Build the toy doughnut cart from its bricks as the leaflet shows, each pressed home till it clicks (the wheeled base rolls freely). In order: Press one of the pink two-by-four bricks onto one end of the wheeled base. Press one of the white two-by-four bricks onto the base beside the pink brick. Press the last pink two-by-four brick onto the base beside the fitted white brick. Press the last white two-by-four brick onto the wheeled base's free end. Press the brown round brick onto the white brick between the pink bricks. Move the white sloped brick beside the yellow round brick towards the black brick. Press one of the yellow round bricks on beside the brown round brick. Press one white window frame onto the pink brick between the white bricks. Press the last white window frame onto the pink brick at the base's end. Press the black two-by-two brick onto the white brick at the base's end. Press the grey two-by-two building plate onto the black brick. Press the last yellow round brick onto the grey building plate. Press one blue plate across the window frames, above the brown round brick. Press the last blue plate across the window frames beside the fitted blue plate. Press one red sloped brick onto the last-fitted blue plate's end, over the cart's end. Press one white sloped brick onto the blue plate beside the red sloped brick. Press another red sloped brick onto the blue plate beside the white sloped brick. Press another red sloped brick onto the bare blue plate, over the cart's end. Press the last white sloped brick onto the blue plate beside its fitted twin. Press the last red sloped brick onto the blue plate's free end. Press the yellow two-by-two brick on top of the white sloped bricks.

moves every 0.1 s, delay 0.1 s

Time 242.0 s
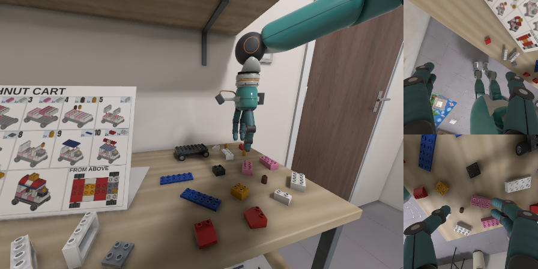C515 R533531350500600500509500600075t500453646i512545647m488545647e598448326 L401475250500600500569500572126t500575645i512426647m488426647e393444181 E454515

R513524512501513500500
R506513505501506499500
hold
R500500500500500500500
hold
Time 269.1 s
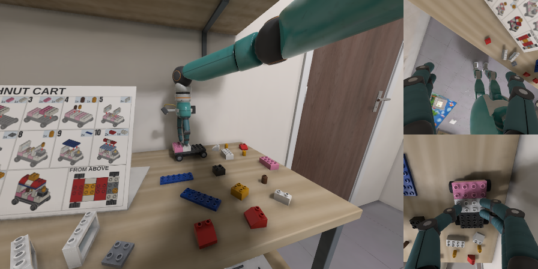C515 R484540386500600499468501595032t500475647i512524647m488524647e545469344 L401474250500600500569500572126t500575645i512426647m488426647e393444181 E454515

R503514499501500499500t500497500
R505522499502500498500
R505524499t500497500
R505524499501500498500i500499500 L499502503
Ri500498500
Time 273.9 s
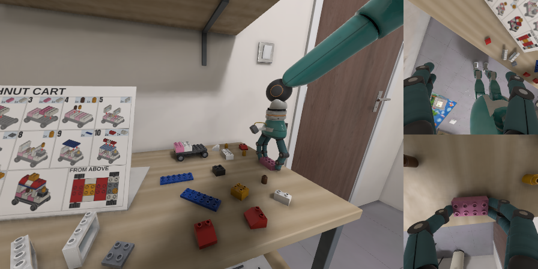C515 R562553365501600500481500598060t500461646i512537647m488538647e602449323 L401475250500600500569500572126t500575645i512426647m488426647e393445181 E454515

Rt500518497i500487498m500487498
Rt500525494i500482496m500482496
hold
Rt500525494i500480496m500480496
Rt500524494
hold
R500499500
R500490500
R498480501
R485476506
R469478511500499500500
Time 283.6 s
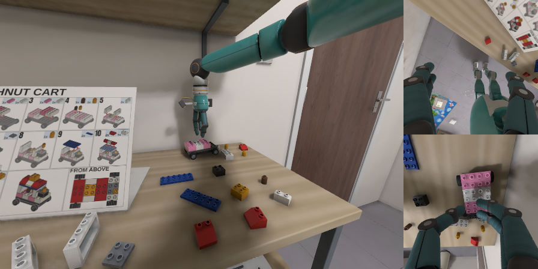C515 R503534387501600502471499596022t500480644i512519645m488519645e562463344 L401475250500600500569499572126t500575645i512426647m488426647e393445181 E454515

R544510496499507501500
R539510495499506500500m500511500
R532510496499504500500
R521513497499503500500
R512512499
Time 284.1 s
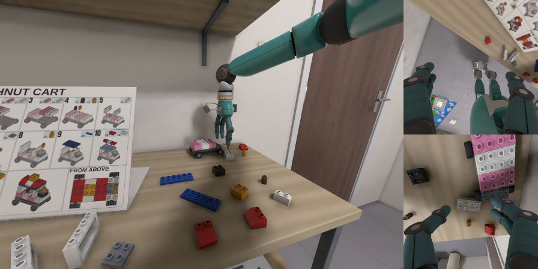C515 R525539385500600500482500598075t500453646i512545647m488545647e579460339 L401475250500600500569499572126t500575645i512426647m488426647e393445181 E454515

R505507500
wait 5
R500501500
hold
hold
R502510499500506500500
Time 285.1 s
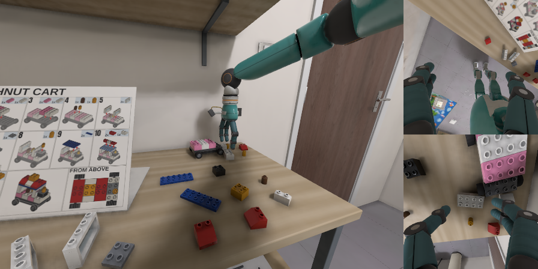C515 R528542384500600500483500599076t500453646i512546646m488546647e581460338 L401475250500600500569500572126t500575645i512426647m488426647e393445181 E454515

R504519499500512500500
R504522500500510500500
R502520500500506500500
R501516500e496504502
R500511499e496502502
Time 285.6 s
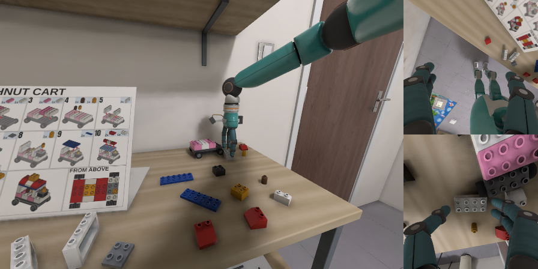C515 R529551384500600500496500600076t500453646i512546646m488546647e580463339 L401475250500600500569500572126t500575645i512426647m488426647e393445181 E454515

Re498500501
R500502500
hold
Rt500504500i500496500m500496500
Rt500505500i500495500m500495500
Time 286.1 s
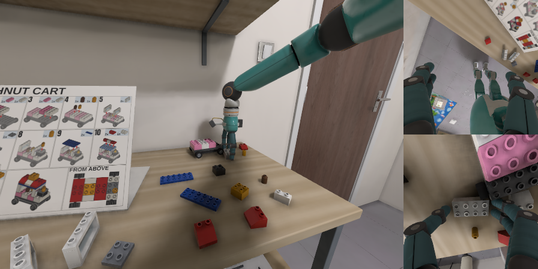C515 R529553384500600500497500600076t500453646i512546646m488546647e579463339 L401474250500600500569500572126t500575645i512426647m488426647e393444181 E454515

Ri500495500
Rt500505500i500495500m500495500
Rt500504500i500495500m500495500
Rt500505500i500495500m500495500
Rt500501500i500495500m500495500
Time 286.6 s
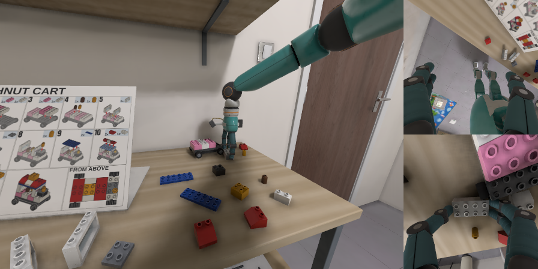C515 R529553384500600500497500600063t500460646i512539646m488539647e579463339 L401474250500600500569500572126t500575645i512426647m488426647e393444181 E454515

Rt500504500i500497500m500497500
Rt500513498i500491499m500491499
Rt500523495i500485497m500485497
Rt500525494i500482497m500482497
Rt500525494i500480496m500480496
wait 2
R500487500
R496475501500499500500
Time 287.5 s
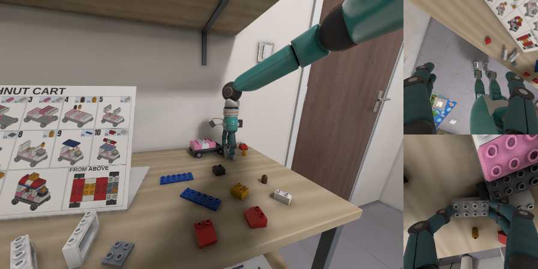C515 R529553384500600500497500600058t500462645i512537646m488537647e579463339 L401475250500600500569500572126t500575645i512426647m488426647e393444181 E454515

R478471505500494500500
R459476510500489499500
R448484514500485499500
R448491514500483500500
R460499511500486500500
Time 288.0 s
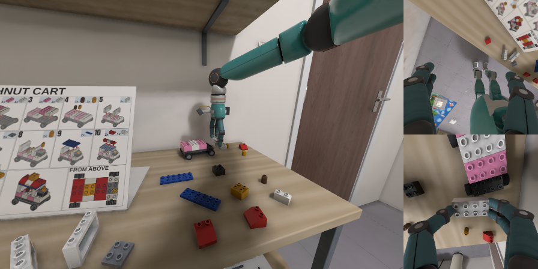C515 R514541388501600500482500598058t500462645i512537646m488537647e569463342 L401475250500600500569500572126t500575645i512426647m488426647e393445181 E454515

R473505507500492500500
R487506503500496500500
hold
hold
hold
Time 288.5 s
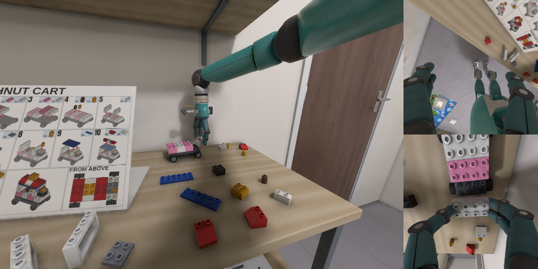C515 R501542391501600499468501595058t500462645i512537646m488537647e556468344 L401475250500600500569500572126t500575645i512426647m488426647e393444181 E454515

R500500500
hold
R500499500
Re498496500
hold
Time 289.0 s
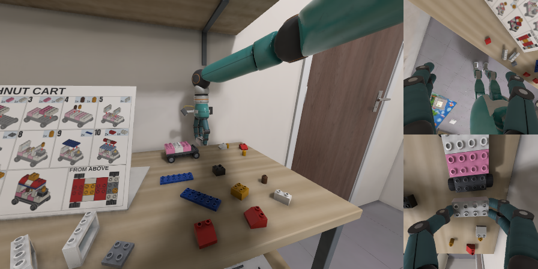C515 R502541391501600500468501595058t500462645i512537646m488537647e557468344 L401475250500600500569500572126t500575645i512426647m488426647e393444181 E454515

hold
hold
R500494501
R499488500
R492491497500499500500
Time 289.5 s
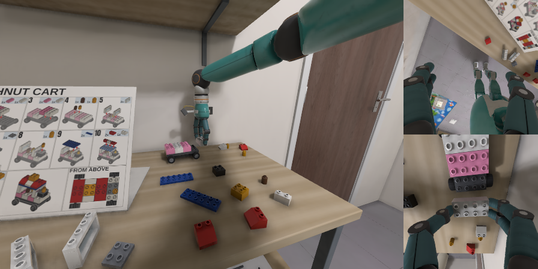C515 R502541391501600500468501595058t500462645i512537646m488537647e556467344 L401475250500600500569500572126t500575645i512426647m488426647e393445181 E454515

R484497495500498501500
R480500494500497501500
R482501495500497501500
R488507496
R495512498
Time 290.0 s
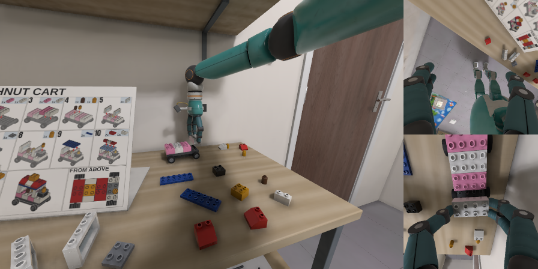C515 R494539389500600500464500593058t500462645i512537646m488537647e552467344 L401475250500600500569500572126t500575645i512426647m488426647e393445181 E454515

R498514499
R498512500
R499508499
R500504499
R500502500
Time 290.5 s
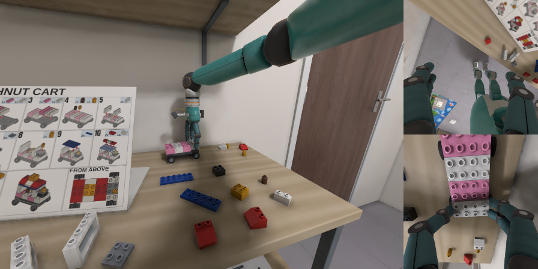C515 R492545388499600499464500593058t500462645i512537646m488537647e550470344 L401475250500600500569500572126t500575645i512426647m488426647e393445181 E454515

hold
hold
hold
R500501500
R500500500t500519496i500485497m500485497
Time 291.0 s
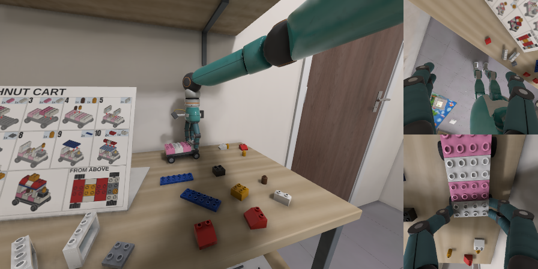C515 R492545389499600500464500593058t500462645i512537646m488537647e550470345 L401475250500600500569500572126t500575645i512426647m488426647e393445181 E454515

Rt500506499i500495499m500495499
Rt500499500i500501500m500501500
Rt500498500i500502500m500502500
Rt500497500i500503500m500503500
Rt500496500i500504500m500504500
Rt500495500i500505500m500505500
hold
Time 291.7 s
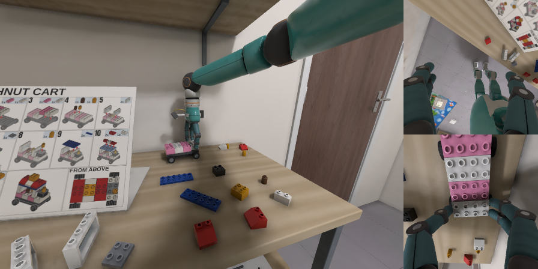C515 R492545388499600500464500593065t500458645i512540646m488541647e550470344 L401475250500600500569500572126t500575645i512426647m488426647e393445181 E454515

Rt500498500i500502500m500502500
hold
R500498500
R500489500
R500481500t500504500i500496500m500496500
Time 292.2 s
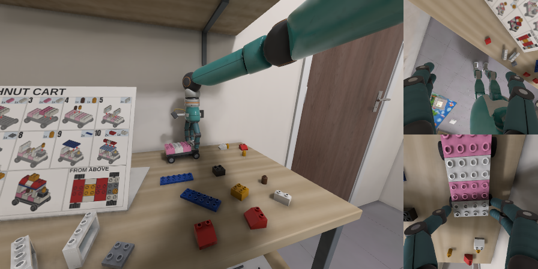C515 R492544388499600499464500593072t500455645i512544646m488544647e550470344 L401475250500600500569500572126t500575645i512426647m488426647e393445181 E454515

R500486500t500512500i500488500m500488500
R500495500t500512500i500488500m500488500
Rt500512500i500488500m500488500
R500500500501500499500t500512500i500488500m500488500
Rt500503500i500498500m500497500
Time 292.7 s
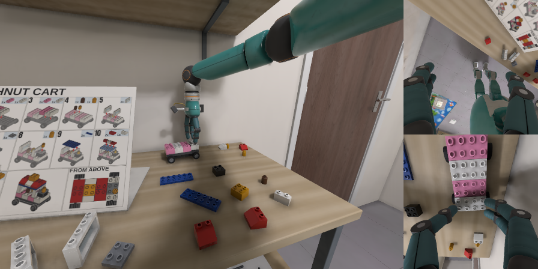C515 R492539388499600500464500593046t500468646i512531646m488531647e551468344 L401475250500600500569500572126t500575645i512426647m488426647e393445181 E454515

R499500499t500511497i500492498m500492498
Rt500501500i500499500m500499500
R499500500500499500500t500509498i500493499m500493499
R500500500t500499501i500499501m500499501
R500500500501500499500t500504499i500497499m500496499
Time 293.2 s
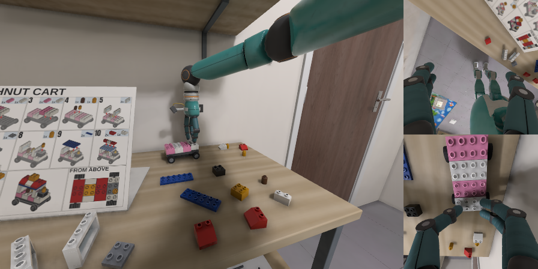C515 R492539388500600501463500593028t500478644i512523646m488523646e551468344 L401475250500600500569500572126t500575645i512426647m488426647e393445181 E454515

Rt500497502i500500501m500501501
R499500499t500498501
Ri500501501
hold
R500500500501500500500
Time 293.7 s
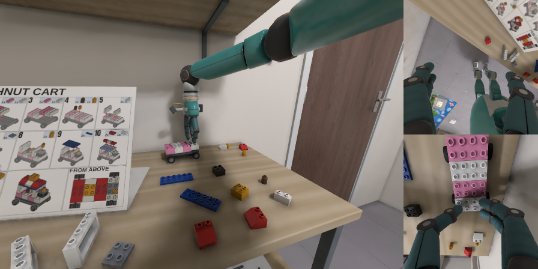C515 R492539388501600501463499593030t500476645i512523647m488523647e550467344 L401475250500600500569500572126t500575645i512426647m488426647e393445181 E454515

R500501500
R500503500
R500506500
R500507500
R500509500500499499500
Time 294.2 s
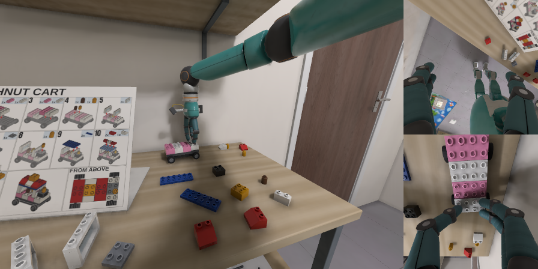C515 R491540388501600502463498593030t500476645i512523647m488523647e551468345 L401475250500600500569500572126t500575645i512426647m488426647e393445181 E454515

R500512500e496502500
R501515500
R501517500
R502519500
R503521500t500499501m500499500
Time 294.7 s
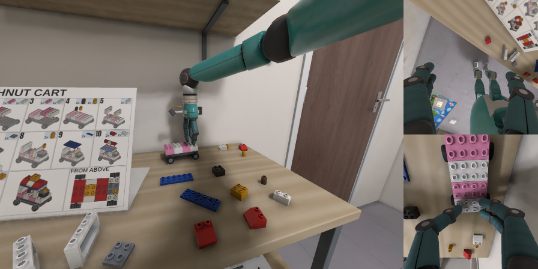C515 R491541388501600502463498593030t500476645i512523646m488523646e549468345 L401475250500600500569499572126t500575645i512426647m488426647e393445182 E454515

R503524501t500503500i500498500m500497499
Rt500506499i500495499m500494499
Rt500510498i500492498m500492498
Rt500512497i500490498m500491498
hold
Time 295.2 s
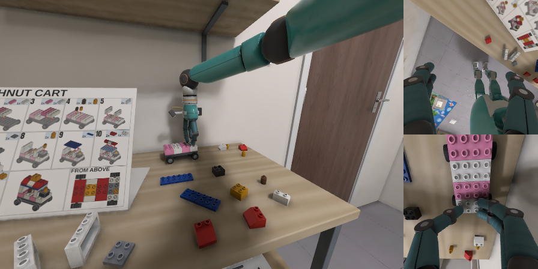C515 R491542388501600501463500593022t500479642i512518645m488518645e549469345 L401476250501600500569499572126t500575645i512426647m488426647e393445182 E454515

Rt500506500i500496499m500496499
Rt500499502i500502502m500502502
R504517498t500496502i500506503m500505503
Rt500494504i500507504m500507504
Rt500492504i500508504m500507504
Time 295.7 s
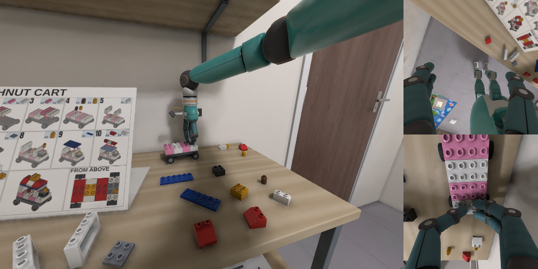C515 R490543389500600504463497593010t500486641i512513642m488513642e549469345 L401475250500600500569499572126t500575645i512426647m488426647e393445182 E454515

hold
R504507499t500491504i500508504m500508504
R504488499t500490504i500509504
R509475493499498499500t500492503i500507503
R521473481499495500500t500498501i500501501m500501501
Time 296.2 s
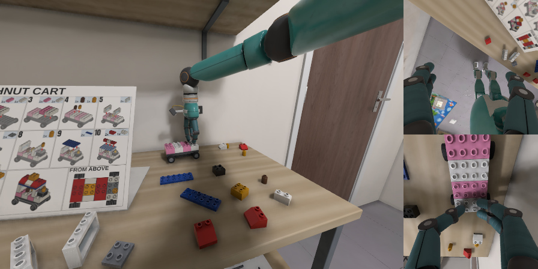C515 R492539387502600502462498593024t500479644i512520646m488520646e550467344 L401475251500600500569500572126t500575645i512426647m488426647e393445181 E454515

R533485470499490500500t500500501i500500501m500501501
R539498466499486500500e548483491
R526503478499490500500m500501500
hold
hold
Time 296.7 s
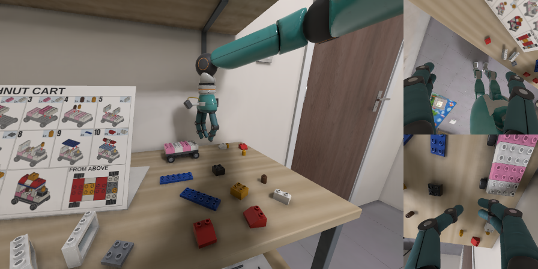C515 R506533375501600502448498585026t500478646i512521647m488521647e570458342 L401474250500600500569500572126t500575645i512426647m488426647e392444181 E454515

R499501500
hold
R500500500 L500500500
R503501498500499500500 L500500500
R507502493500496500500
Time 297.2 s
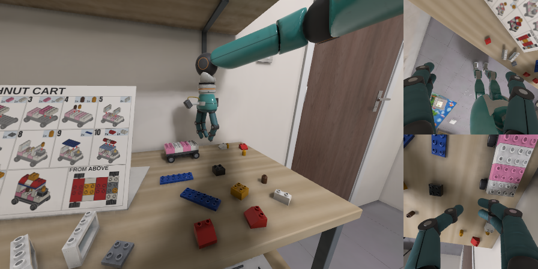C515 R506533375501600502447499585026t500478646i512521647m488521647e570458342 L401474250500600500569500572126t500575645i512426647m488426647e393444181 E454515

R520503483499490500500
R534504471499483500500
R542505464499478500500
R543506462499477500500
R542506463499478500500
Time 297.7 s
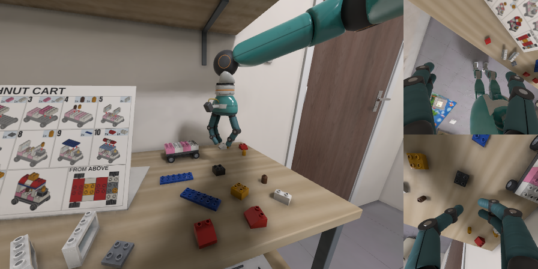C515 R522535362500600502426499567026t500478646i512521647m488521647e585455336 L401474250500600500569499572126t500575645i512426647m488426647e393444181 E454515

R543505463498478500500
R541505464498480500500
R539506466499484500500
R530508473499488500500
R520511482499492500500
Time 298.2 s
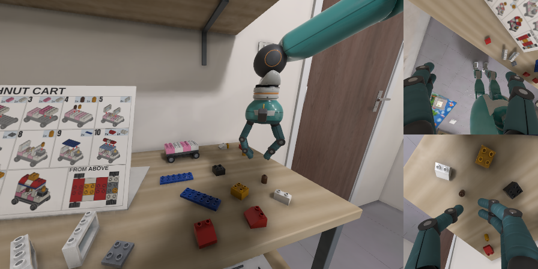C515 R544538342500600501407499537026t500478646i512521647m488521647e604445320 L401474250500600500569499572126t500575645i512426647m488426647e393444181 E454515

R510510491e505501495
R504505497
hold
hold
R498510500500502499500
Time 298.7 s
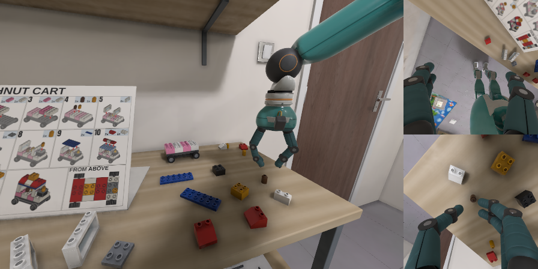C515 R548541339500600500405500532026t500478646i512521647m488521647e607444316 L401474250500600500569500572126t500575645i512426647m488426647e393444181 E454515

R497520500500504499500
R498522500499504500500
R500520499
R500515499500501500500
R500511500
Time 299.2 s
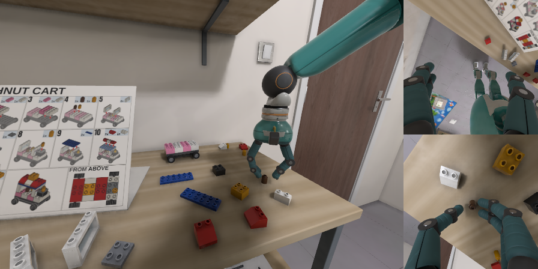C515 R547551338500600499407500536026t500478646i512521647m488521647e604447321 L401474250500600500569500572126t500575645i512426647m488426647e393444181 E454515

hold
hold
R500500500
Rt500506500i500494500m500495500
hold
Rt500506500i500494500m500495500
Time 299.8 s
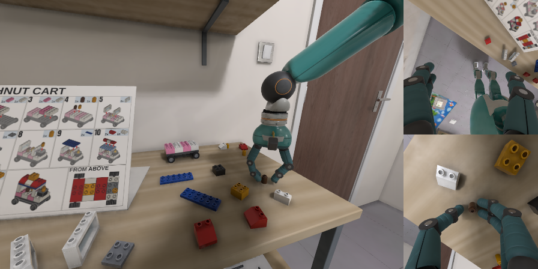C515 R547553339500600500407500537022t500480646i512519647m488519647e602448322 L401474250500600500569500572126t500575645i512426647m488426647e393444181 E454515

Rt500506500i500494500m500495500
Rt500506500i500494500m500495500
Rt500506500i500494500m500495500
Rt500506500i500493500m500494500
Rt500500499i500493499m500500499
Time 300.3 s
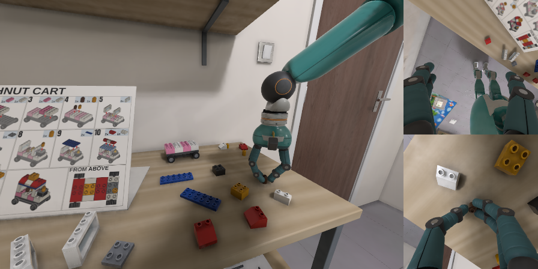C515 R547553339500600500407501537007t500488646i512511648m488514647e602448322 L401474250500600500569500572126t500575645i512426647m488426647e393444181 E454515

Rt500504498i500496498m500497498
Rt500509496i500495497m500494497
Rt500511496m500493498
Rt500509496
Rm500492497
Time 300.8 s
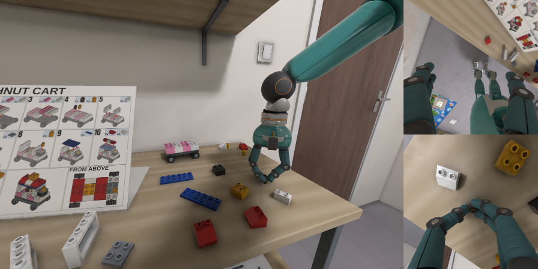C515 R547553339500600500407500537004t500490646i512508647m488514647e602448322 L401474250500600500569500572126t500575645i512426647m488426647e393444181 E454515

Rm500491497
Ri500496498
hold
Rm500490496
R500493500t500508496
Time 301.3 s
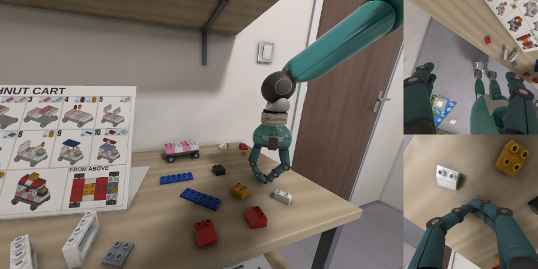C515 R547553339500600500407501537004t500490645i512507646m488514647e602448322 L401474250500600500569500572126t500575645i512426647m488426647e393444181 E454515

R500481500
R489474506t500509496
R472476516
R457482525501500501500t500510496i500495498m500489496
R450488529501501501500
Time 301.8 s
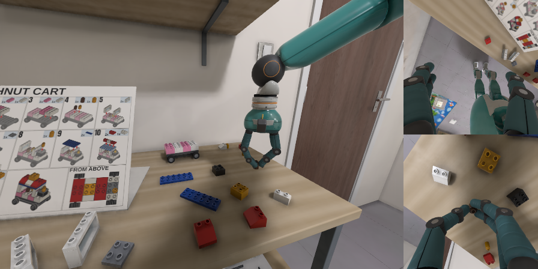C515 R539542343500600500407500537003t500490645i512507646m488513647e602447323 L401474250500600500569500572126t500575645i512426647m488426647e393444182 E454515

R448492530
R448493529501501501500
R447493530501501502500e458513524
R446493530e454511521
R447493530501500501500e454511517
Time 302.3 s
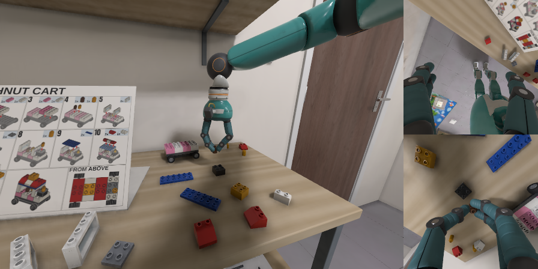C515 R510537360498600501408498539003t500490645i512507646m488513647e582456337 L401474250500600500569500572126t500575645i512426647m488426647e393444181 E454515

R448494529502500502500e452512514
R449493529502501502500e451511510
R451495528e448512507
R458498524e454511503
R470505517e466509500
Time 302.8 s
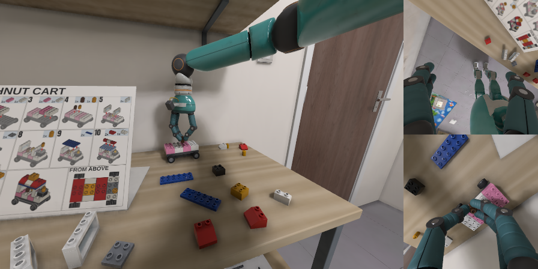C515 R482534375496600501408496539003t500490645i512507646m488513647e554463344 L401474250500600500569500572126t500575645i512426647m488426647e393444181 E454515

R483506511501501501500
R494504504
hold
hold
hold
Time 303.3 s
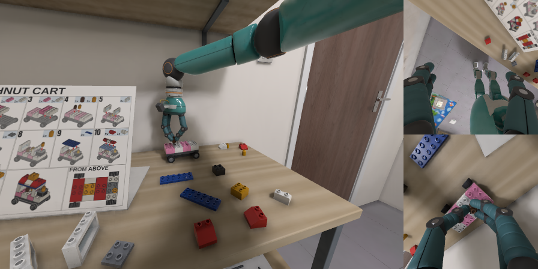C515 R475536379495600502408495540003t500490645i512507646m488513647e544466344 L401474250500600500569500572126t500575645i512426647m488426647e393444181 E454515

R503504501501500501500
R504507501i500496498m500488495
R503506500501500500500
R501504500
R500503500
